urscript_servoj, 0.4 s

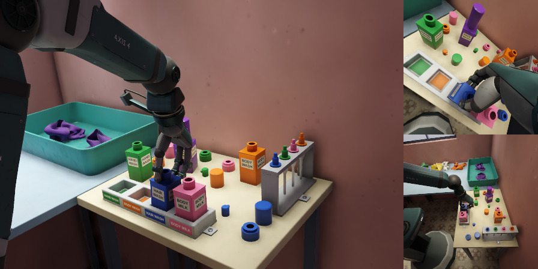R joints -15 16 103 48 18, 522 153 895, -41 8 -91, 91 0 -41, 38, tips 16 20 124, 24 72 125, 7 73 126. Torso joints 469. Base. Camera 7 -395 1269, 71 61 -35, 63 -78 -7
servoj([-0.2689, 0.2841, 1.7901, 0.8380, 0.3137])
rq_move(154)
set_thumb([0.016, 0.020, 0.124])
set_index([0.024, 0.072, 0.125])
set_middle([0.007, 0.073, 0.126])
set_torso([0.469])
set_base([0.000, 0.000, 0.0000])

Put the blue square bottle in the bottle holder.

servoj([-0.2696, 0.2830, 1.7914, 0.8370, 0.3128])
rq_move(81)
set_thumb([0.015, 0.006, 0.124])
set_index([0.024, 0.087, 0.126])
set_middle([0.007, 0.088, 0.126])
set_base([0.000, 0.000, -0.0002])
